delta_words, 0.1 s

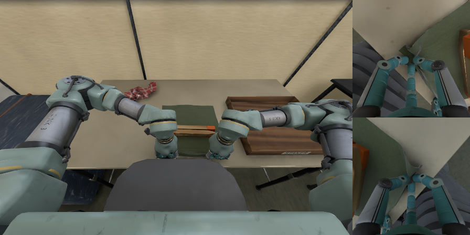R 171 513 210, 0 100 1, -3 1 -100, 7, tips 0 -11 147, 10 6 147, -10 6 147. L -39 512 214, 0 100 0, 3 0 100, 11, tips 0 14 147, 13 -8 147, -10 -6 147. Base. Head 0 50. Camera 528, 0 77 64, 100 0 0

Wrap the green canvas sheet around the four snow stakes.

R right 1 down 2 near 1 tipaway 0 close 7t500499500i495496500m505496500 L left 1 down 3 near 1 tipaway 0 close 11t500500499i496503500m505503499 B500500500
